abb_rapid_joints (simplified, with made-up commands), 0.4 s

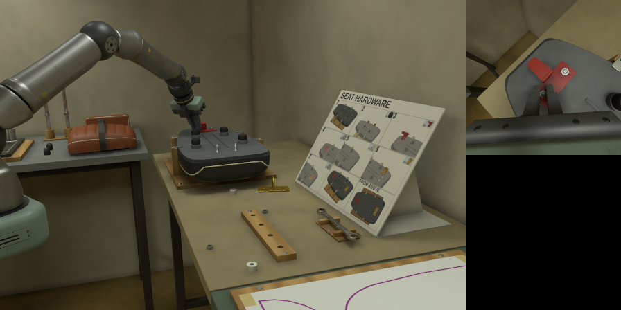R joints -2 55 17 62 -18 35 4, 807 153 121, 49 14 -86, 28 -96 0, 12. Torso joints 508. Base. Camera -273 -1050 418, 70 67 -25, 68 -73 -4
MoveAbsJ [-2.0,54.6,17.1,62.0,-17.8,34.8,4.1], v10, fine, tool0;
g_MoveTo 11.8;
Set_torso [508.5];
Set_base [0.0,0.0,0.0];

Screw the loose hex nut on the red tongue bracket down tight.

MoveAbsJ [-17.7,56.0,-4.5,57.3,-18.2,41.2,42.3], v300, fine, tool0;
g_MoveTo 0.0;
Set_base [0.1,-0.1,0.0];
